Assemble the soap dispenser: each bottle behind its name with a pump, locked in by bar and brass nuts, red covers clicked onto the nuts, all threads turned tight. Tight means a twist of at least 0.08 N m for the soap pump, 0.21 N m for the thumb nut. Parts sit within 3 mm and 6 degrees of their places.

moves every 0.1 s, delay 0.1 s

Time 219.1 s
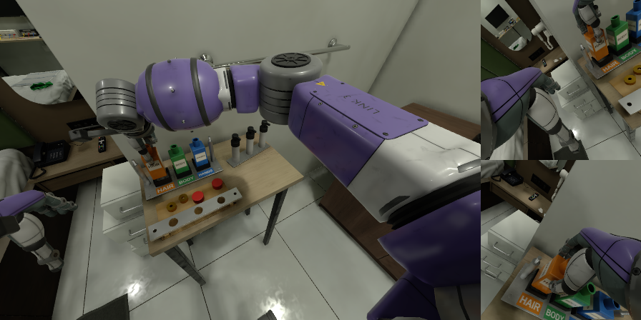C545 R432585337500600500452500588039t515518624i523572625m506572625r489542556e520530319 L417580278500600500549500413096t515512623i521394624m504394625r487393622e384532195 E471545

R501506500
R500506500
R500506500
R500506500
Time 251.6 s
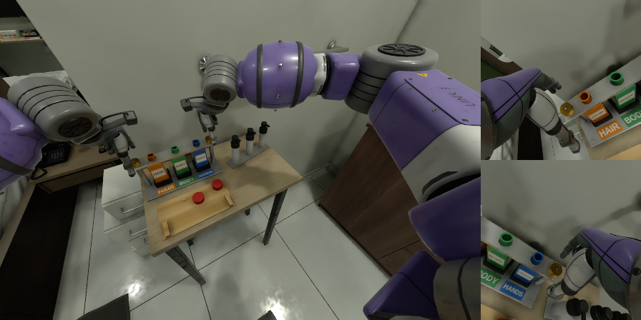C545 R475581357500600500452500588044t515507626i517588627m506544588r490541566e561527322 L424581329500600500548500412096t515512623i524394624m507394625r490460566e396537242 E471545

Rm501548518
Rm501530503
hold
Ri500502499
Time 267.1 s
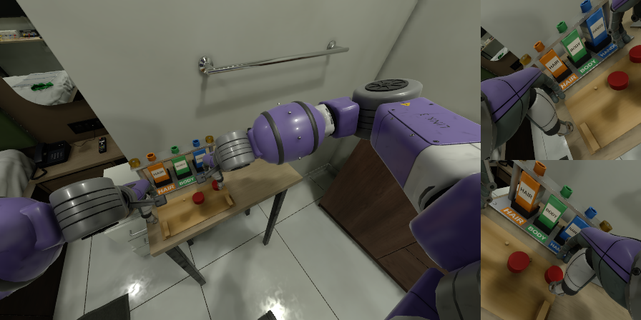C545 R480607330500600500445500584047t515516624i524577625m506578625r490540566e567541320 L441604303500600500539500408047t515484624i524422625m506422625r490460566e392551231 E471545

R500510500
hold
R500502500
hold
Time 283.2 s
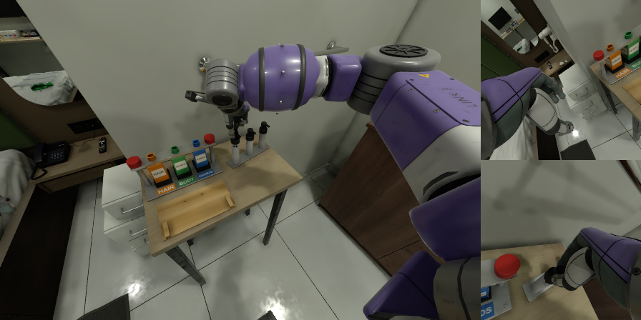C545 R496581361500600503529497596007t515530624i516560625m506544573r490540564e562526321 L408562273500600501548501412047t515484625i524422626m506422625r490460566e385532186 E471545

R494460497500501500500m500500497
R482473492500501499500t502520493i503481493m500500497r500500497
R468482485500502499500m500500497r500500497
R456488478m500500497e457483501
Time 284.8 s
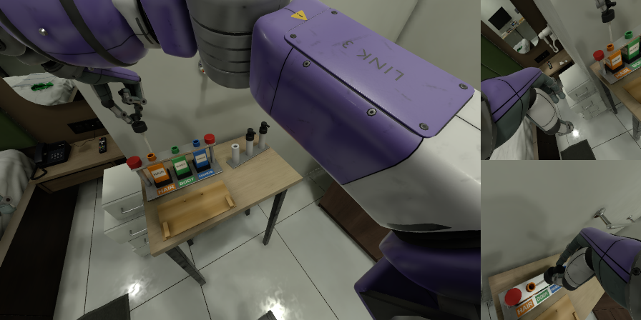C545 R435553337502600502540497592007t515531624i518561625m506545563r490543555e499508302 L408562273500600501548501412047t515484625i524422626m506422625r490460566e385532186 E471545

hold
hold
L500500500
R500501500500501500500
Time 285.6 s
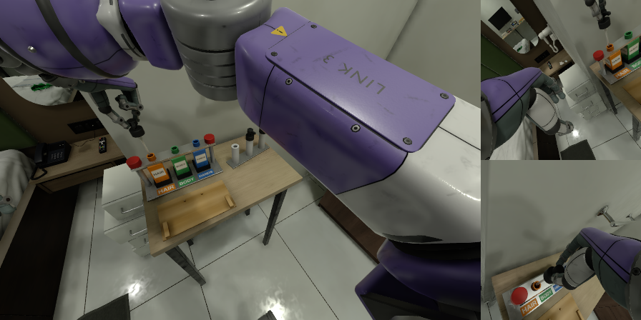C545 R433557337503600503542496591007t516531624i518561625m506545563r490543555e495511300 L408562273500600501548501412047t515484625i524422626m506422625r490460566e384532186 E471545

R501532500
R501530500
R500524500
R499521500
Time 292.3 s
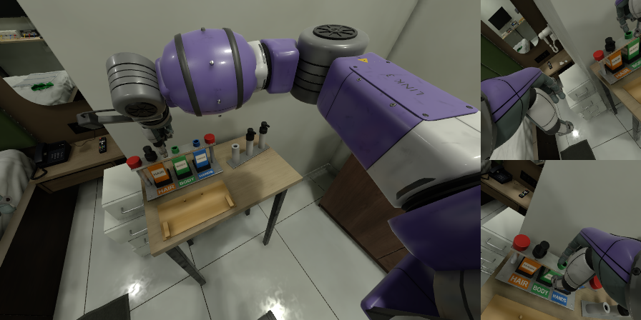C545 R450575334500600500461500592009t515531623i516566624m507544572r490541564e534522322 L408562273500600501548501412047t515484625i524422626m506422625r490460566e385532186 E471545

R547503530501516500500r500500502
R548504531501517500500
R548504531500517499500
R548503531500518499500
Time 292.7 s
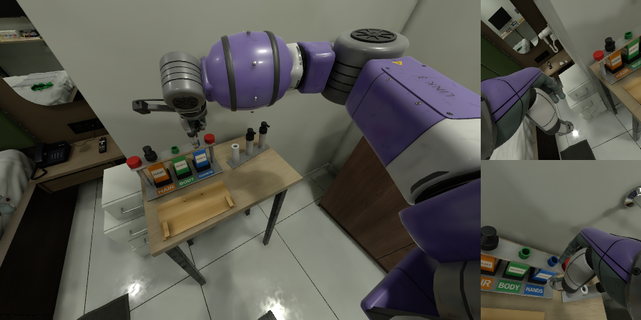C545 R467576345499600501480498598020t515523624i515571625m507544574r490541566e549523323 L408562273500600501548501412047t515484625i524422626m506422625r490460566e385532186 E471545

R547503530501518500500
R547504530501517500500
R548504531501516500500e527501495
R548503531501516499500
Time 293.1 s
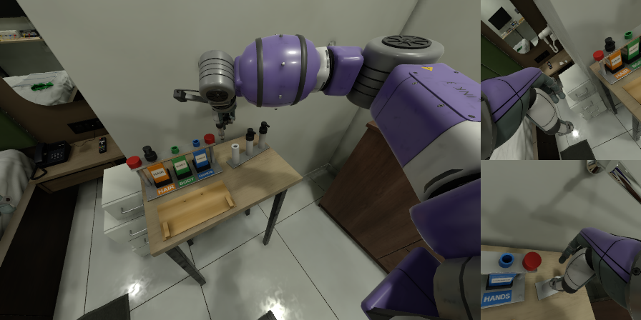C545 R489578359500600502507498600020t515522624i515571625m507544574r490541566e561525322 L408562273500600501548501412047t515484625i524422626m506422625r490460566e385532186 E471545

R544502528501514499500
R538502524500511500500
R527502518500507500500
R518501512500504500500
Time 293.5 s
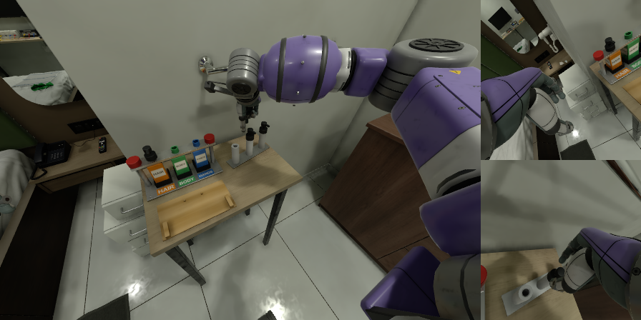C545 R505578369500600503524497597020t515522624i515571625m507544574r490541566e571526319 L408561273500600501548501412047t515484625i524422626m506422625r490460566e385531186 E471545

R508500506501502500500
hold
hold
hold
R499505499
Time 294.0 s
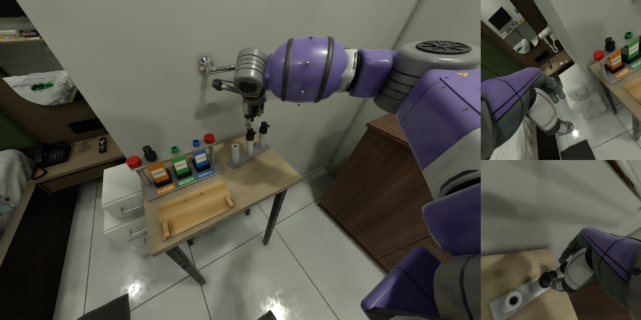C545 R509579372500600503528497596020t515522624i515571625m507544574r490541566e573526318 L408561273500600501548501412047t515484625i524422626m506422625r490460566e385531186 E471545

R499509499500499500500
R499513499
R500514500500499500500
R500513500
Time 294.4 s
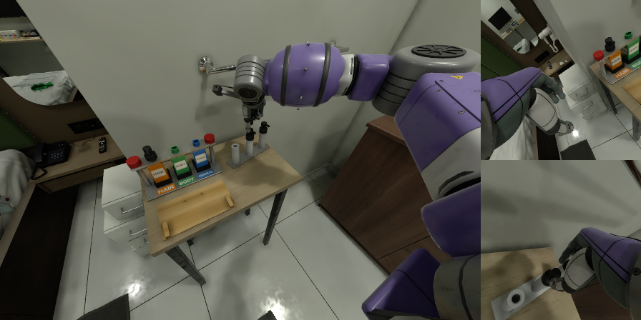C545 R509582372500600503527497596020t515522624i515571625m507544574r490541566e573527318 L408561273500600501548501412047t515484625i524422626m506422625r490460566e385531186 E471545

R500510500
R500505500
hold
hold
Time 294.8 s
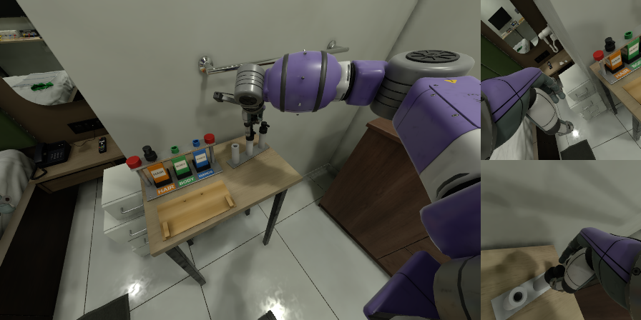C545 R509586372500600503526497596020t515522624i515571625m507544574r490541566e573529319 L408561273500600501548501412047t515484625i524422626m506422625r490460566e385531186 E471545

Rt500504500i500499500
Rt500506500i500496500
hold
Rt500505500i500496500
Rt500504500i500496500
Rt500504500
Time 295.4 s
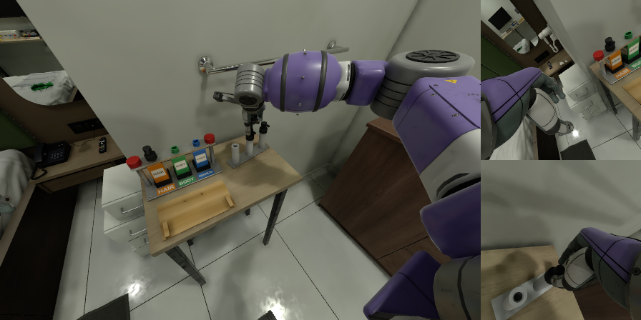C545 R509586372500600503526497596012t516528624i515568625m507544574r490541566e573529319 L408561273500600501548501412047t515484625i524422626m506422625r490460566e385531186 E471545

Rt500504500i500496500
R500499500t500504500i500496500
R500492500t500503499i500498499
R500483500t500510497i501491497m500500498r500500498
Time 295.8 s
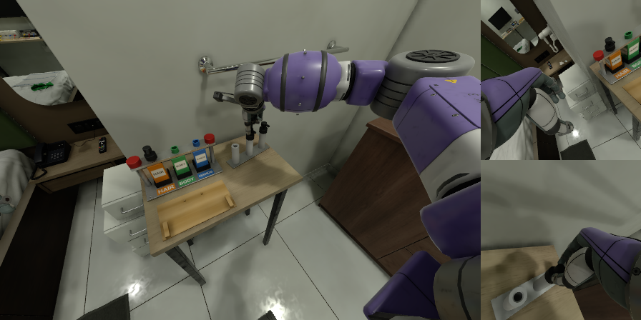C545 R509586372500600503526497596008t516531625i515565626m507544574r490541566e573529319 L408561273500600501548501412047t515484625i524422626m506422625r490460566e385531186 E471545

R500469500t501516494i502485495m500500497r500500497
R500458500t502518493i503482494m500500497e499481498
R498454499t502518494i503482494m500500497r500500497
R494461495i503481494m500500497r500500497
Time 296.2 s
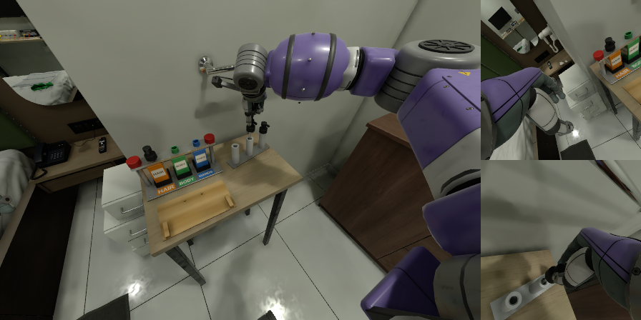C545 R509574372500600503526497596005t515533624i515564625m507544571r490541564e573525318 L408562273500600501548501412047t515484625i524422626m506422625r490460566e384532186 E471545

R484474485t502518494m500500497
R473482476t502519493m500500497r500500497
R463488468499501499500t502520493i503481493m500500497
R458489464m500500497r500501497
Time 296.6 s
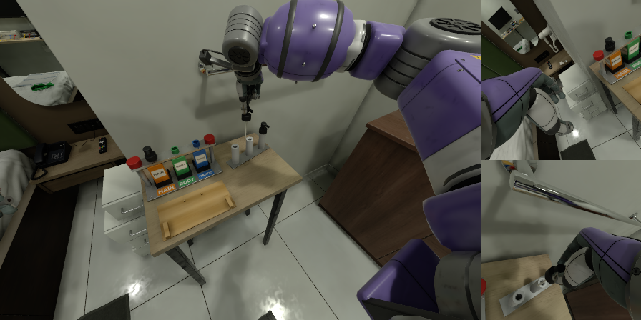C545 R503563366500600503526497596005t515533624i516563625m507544568r490541560e569520319 L408562273500600501548501412047t515484625i524422626m506422625r490460566e384532186 E471545

R453490465500502500500m500500497r500501497e458486505
R451490469e455480501
R448490475500501500500m500501498r500501498e449479498
R447489482500501500500e446483495
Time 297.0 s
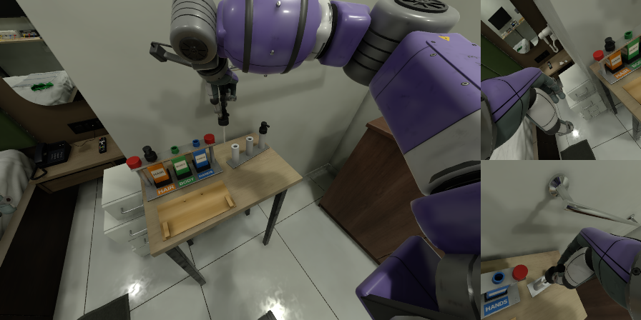C545 R485558352500600503528497596005t515533624i516563625m507544564r490542557e553513321 L408562273500600501548501412047t515484625i524422626m506422625r490460566e384532186 E471545

R444490487499501500500e443488492
R444491491499501500500e442488487
R449492495500501500500e447490484
R454494496e453496484
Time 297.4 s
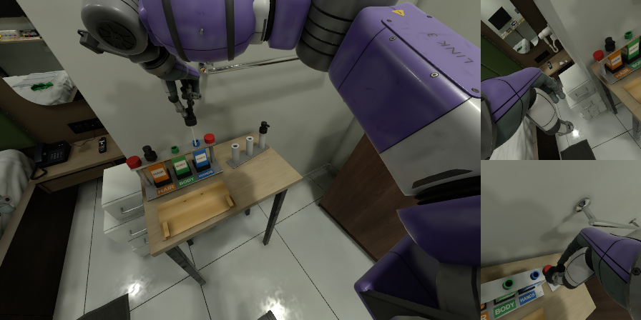C545 R463554346501600502530498595006t515533624i516563625m507545563r490542556e530507317 L408562273500600501548501412047t515484625i524422626m506422625r490460566e385531186 E471545

R468501498501501501500e468502489
R481506499
R493506500
hold
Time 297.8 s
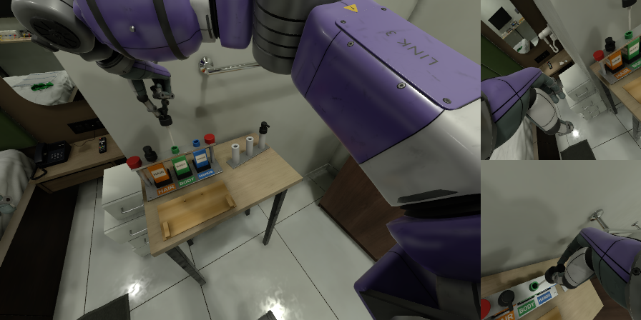C545 R449553345501600503531497595006t515533624i516563625m507545563r490542556e516507312 L408562273500600501548501412047t515484625i524422626m506422625r490460566e385532186 E471545

hold
R500504500500505500500
R500511500501509500500
R499522500501508499500
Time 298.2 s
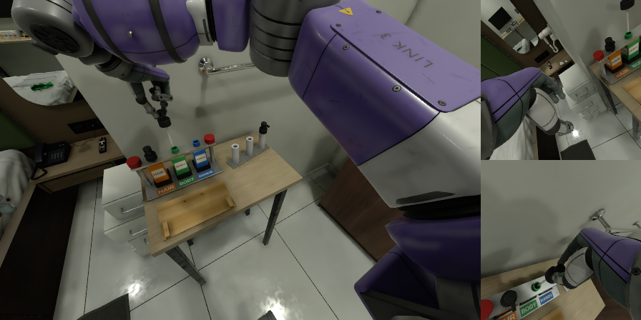C545 R448555345501600503534497594006t515533624i516563625m507545563r490542556e514508312 L408562273500600501548501412047t515484625i524422626m506422625r490460566e384532186 E471545

R500530500
R500533500
R501532500
R500527500
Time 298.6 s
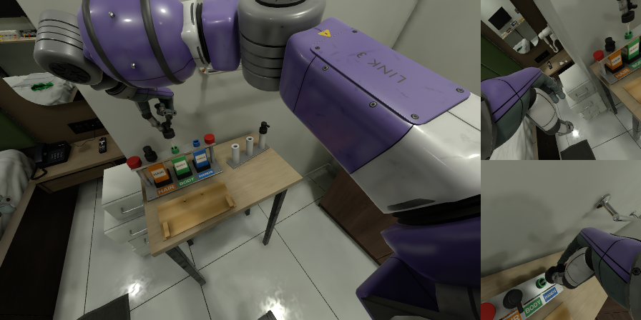C545 R448565345502600504540496592006t515533624i516563625m507545563r490542556e512513312 L408562273500600501548501412047t515484625i524422626m506422625r490460566e385532186 E471545

R500523499
R500518500
R500512500
R500506500
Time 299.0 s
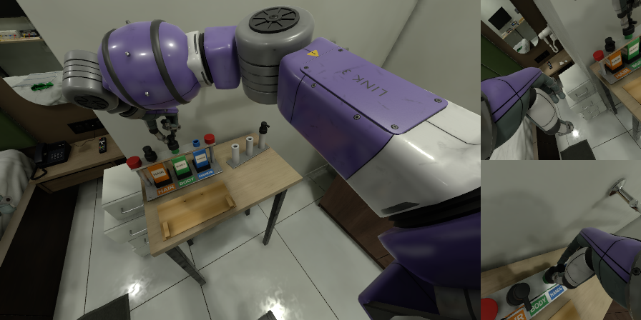C545 R448575345502600504540496592006t515533624i516563625m507545563r490542556e511518314 L408562273500600501548501412047t515484625i524422626m506422625r490460566e385532186 E471545

hold
hold
Rt503515495i502486495r500501500
Rt501505499i501495499r500501500
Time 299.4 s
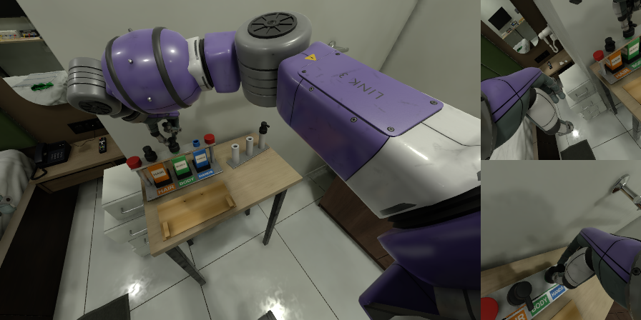C545 R448577345502600504540496592006t515533624i516563625m507545563r490542556e511519314 L408562273500600501548501412047t515484625i524422626m506422625r490460566e384532186 E471545

Rt500499500i500501500r500499500
R501500499499500500500t499499500i500501500r500499500
R507499493498500501500t500498500i500502500
R512498485496499502500t500498500i500502500
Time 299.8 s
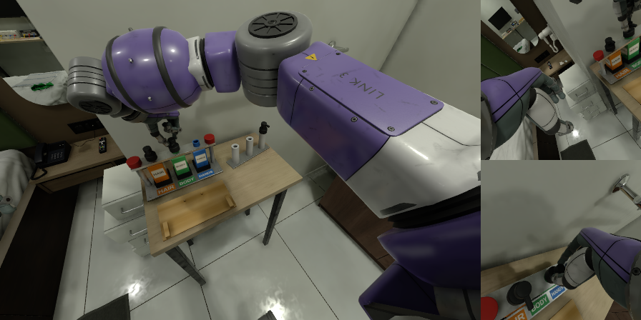C545 R448577345502600503540497592009t516531624i516565625m507545563r490542556e512519314 L408562273500600501548501412047t515484625i524422626m506422625r490460566e385532186 E471545

R510498477497493501500t500493500i500505500m500500502r500500502
R503498474499487500500t500489500i500511500m500499505r500499505
R494499477500483500500t499490500i499508500m500500506r500498507
R488499484499482500500m499500506r500498506
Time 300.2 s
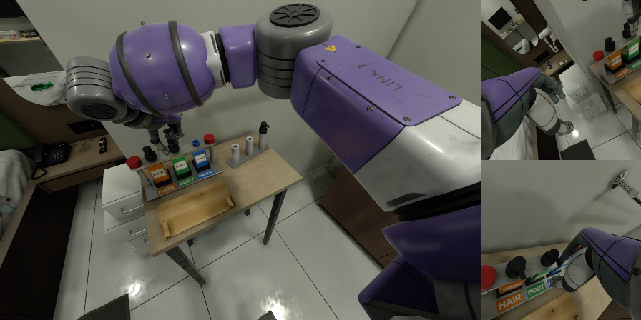C545 R451576336500600501529499596021t515523624i516574625m507544566r490541559e518517316 L408562273500600501548501412047t515484625i524422626m506422625r490460566e384532186 E471545

R484500493499482500500t500497500m499500505r500499505
R483501501500483500500m500499505
R485501509500482500500i500498500m500500502r500500502
R490501515500482500500m500500502
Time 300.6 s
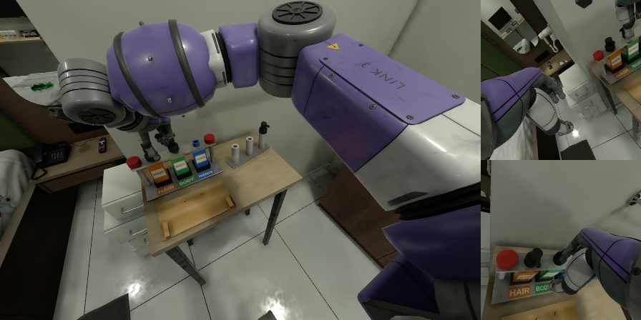C545 R445576333500600500504500600026t515519624i515575625m506544573r490540565e518516316 L408562273500600501548501412047t515484625i524422626m506422625r490460566e384532186 E471545

R499500520500483500500i501500500m500500501r500500501
R506501521500483501500
R513501520500483501500
R519501516500483500500
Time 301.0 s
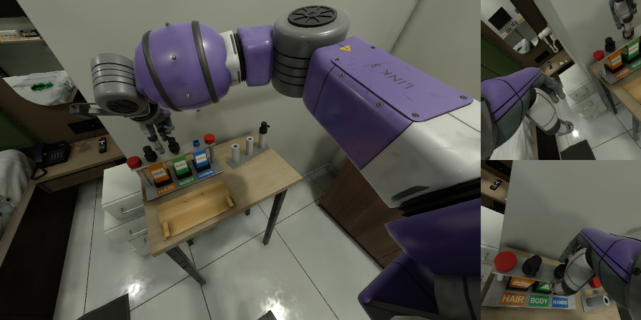C545 R445576341500600500479500598025t515519624i516574625m506544574r490540566e524517318 L408562273500600501548501412047t515484625i524422626m506422625r490460566e385532186 E471545

R523500509500482500500i499502500
R525500502500483500500
R522500494500488500500
R517501487500492500500
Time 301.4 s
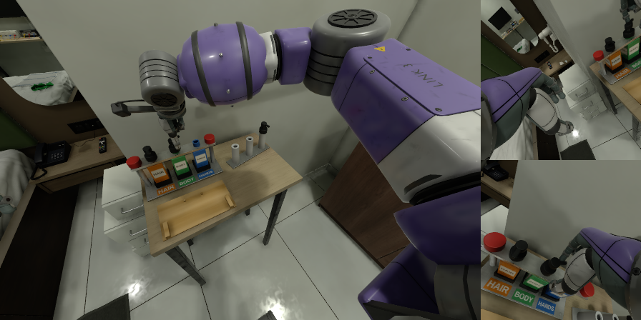C545 R454577344500600500456500590026t515519624i515576625m506544574r490540566e538518322 L408562273500600501548501412047t515484625i524422626m506422625r490460566e384532186 E471545

R509500482
R502500479
R493500480
R486501484499500500500i500498501
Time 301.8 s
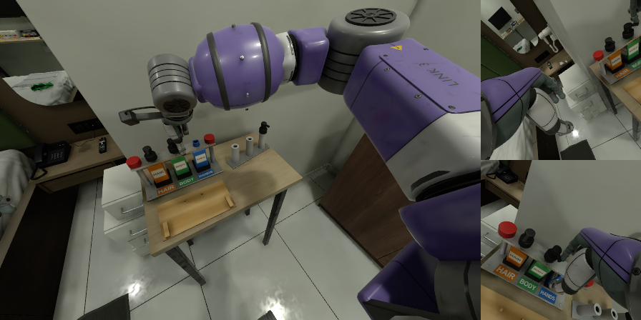C545 R457577337500600501452499588027t515519624i515577625m506544574r490540566e544518322 L408562273500600501548501412047t515484625i524422626m506422625r490460566e384532186 E471545

R481501491
R479501498i501497500
R480501506
R483501513
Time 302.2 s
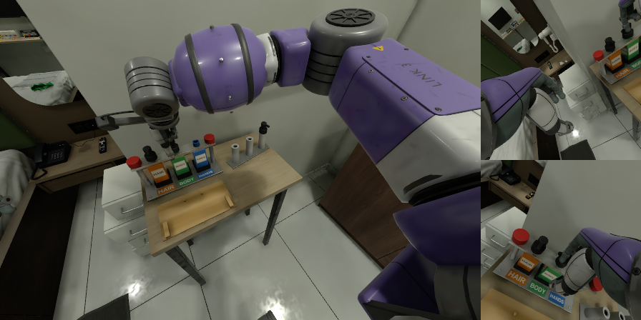C545 R449577334500600500452500588025t515519624i515574626m506544574r490540566e537518321 L408562273500600501548501412047t515484625i524422626m506422625r490460566e384532186 E471545

R490501518i500501500
R498501520i500502500e499500500
R506500520i500503500
R512500518
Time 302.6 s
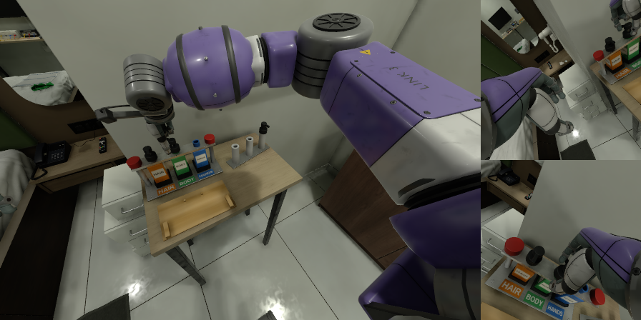C545 R446578341500600500452500588025t515519624i516573625m506544574r490540566e533519321 L408562273500600501548501412047t515484625i524422626m506422625r490460566e384532186 E471545

R518501511i499503500
R521501504
R521500496
R518500489
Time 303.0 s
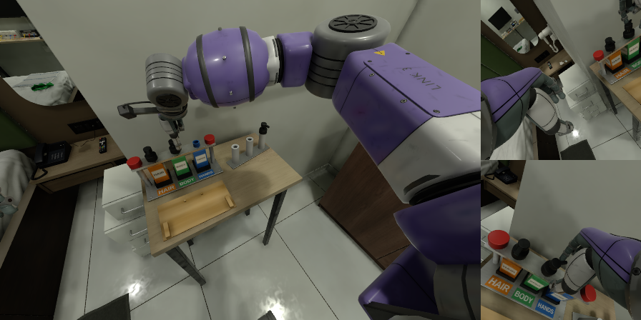C545 R453578345500600500452500588027t515519624i515577625m506544574r490540566e540520322 L408562273500600501548501412047t515484625i524422626m506422625r490460566e385532186 E471545

R511500483
R505501480i500498500
R497500481
R492500483i500497500
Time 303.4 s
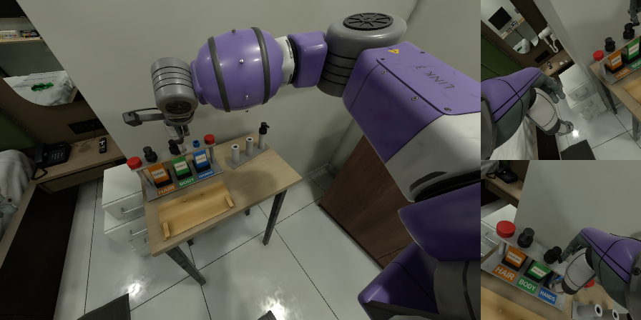C545 R457578339500600500452500588027t515519624i515578625m506544574r490540566e544519322 L408562273500600501548501412047t515484625i524422626m506422625r490460566e384532186 E471545

R491500489i500496500
R492500492
Ri502494500
R495500496
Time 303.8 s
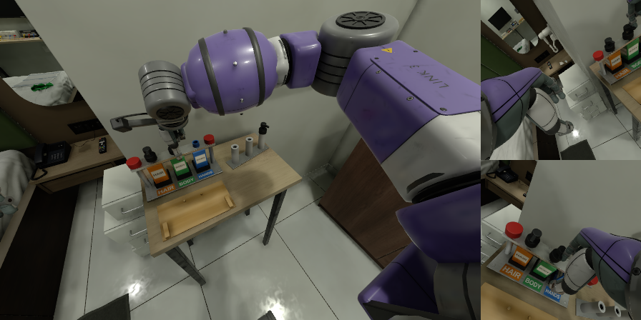C545 R455578335500600500453500588027t515519624i513579626m506544574r490540566e541519322 L408562273500600501548501412047t515484625i524422626m506422625r490460566e384532186 E471545

Ri503493500
Ri503493500
R496500497t500502500
R499500499i502495500
R503499501t500508499i502489499m500500499r500500499
R506495503500499500500t501516497i503481497m500500497r500500497
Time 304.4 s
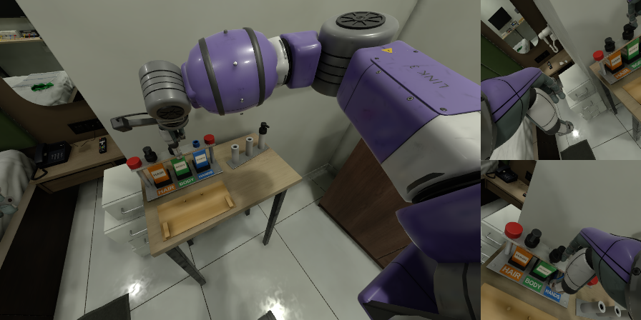C545 R455578335500600500453500588025t515520624i514577626m506544574r490540566e542519322 L408562273500600501548501412047t515484625i524422626m506422625r490460566e384532186 E471545

R509491506500501500500t502521495i504476494
R520492515500505500500t500496501i500503501m500500502r500500501
R532497523500509500500m500500502e527498499
R541501529500513500500i498513503m500500502e531499498
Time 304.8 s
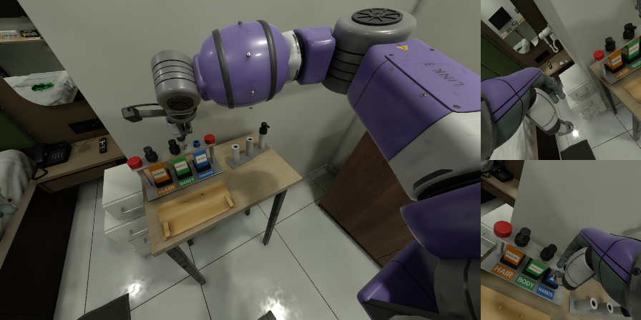C545 R461575339500600500457500590006t516532623i516563624m506543573r490540564e546518322 L408562273500600501548501412047t515484625i524422626m506422625r490460566e385532186 E471545

R545503532501515500500m500500501e532501497
R546503533501516500500
R547504534501517500500
R547503534501518500500
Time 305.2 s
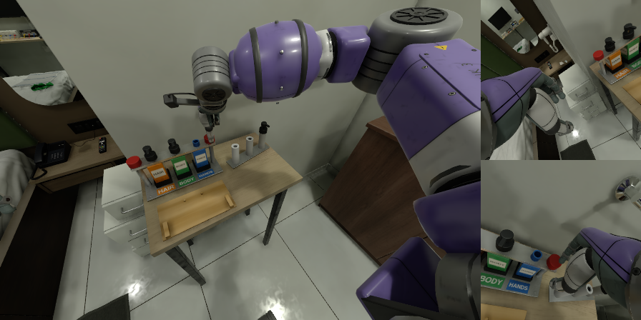C545 R480576352499600501477499597020t515522624i515571625m507544574r490540566e559518321 L408562273500600501548501412047t515484625i524422626m506422625r490460566e385532186 E471545

R546504533501518499500
R547503533501518499500
R547503533501517500500e520503494
R547503533500517500500e518502494
